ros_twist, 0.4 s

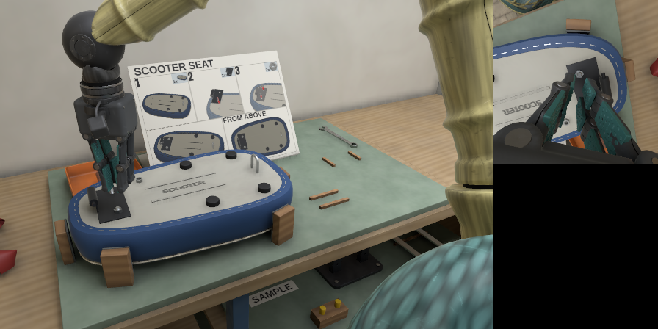R 670 -94 177, 0 0 -100, 84 54 0, 15. Camera 113 211 521, 57 -67 -47, -76 -65 0

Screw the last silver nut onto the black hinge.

twist: {linear: {x: 0.021, y: -0.042, z: 0.006}, angular: {x: 0.01, y: -0.01, z: 2.14}}
gripper: {position: 0.015}
